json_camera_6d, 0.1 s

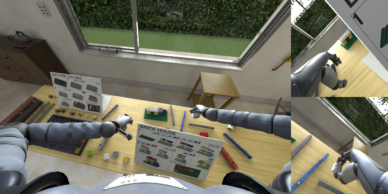R 376 135 778, 0 62 79, 20 -77 61, 25, tips 15 26 124, 23 67 125, 5 66 125, -10 41 56, -22 42 51. L -119 202 683, 0 62 78, -41 72 -57, 55, tips 15 -12 124, 23 -81 125, 7 -82 125, -10 -40 66, -21 -39 59. Base. Head 0 52. Camera 766, 0 -62 -78
{"right": {"position": [0.376, 0.135, 0.778], "rotation": [-0.980, -0.154, 0.122, 0.197, -0.770, 0.607], "gripper": 0.025, "thumb": [0.015, 0.026, 0.124], "index": [0.023, 0.067, 0.125], "middle": [0.005, 0.066, 0.125], "ring": [-0.010, 0.041, 0.056], "little": [-0.022, 0.042, 0.051]}, "left": {"position": [-0.119, 0.202, 0.683], "rotation": [0.914, 0.318, -0.251, -0.405, 0.717, -0.567], "gripper": 0.055, "thumb": [0.015, -0.012, 0.124], "index": [0.023, -0.081, 0.125], "middle": [0.007, -0.082, 0.125], "ring": [-0.010, -0.040, 0.066], "little": [-0.021, -0.039, 0.059]}, "base": [0.000, 0.000, 0.000], "head": [0.001, 0.900]}

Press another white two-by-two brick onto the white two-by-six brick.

{"right": {"position": [0.332, 0.117, 0.772], "rotation": [-0.982, -0.147, 0.118, 0.188, -0.766, 0.615], "gripper": 0.010, "thumb": [0.019, 0.065, 0.106], "index": [0.021, 0.046, 0.117], "middle": [0.005, 0.046, 0.116], "ring": [-0.010, 0.043, 0.055], "little": [-0.021, 0.042, 0.052]}, "left": {"position": [-0.119, 0.201, 0.683], "rotation": [0.914, 0.318, -0.251, -0.405, 0.717, -0.567], "gripper": 0.054, "thumb": [0.015, -0.012, 0.124], "index": [0.023, -0.081, 0.125], "middle": [0.007, -0.082, 0.125], "ring": [-0.010, -0.040, 0.066], "little": [-0.021, -0.039, 0.059]}, "base": [0.000, 0.000, 0.000], "head": [0.000, 0.900]}
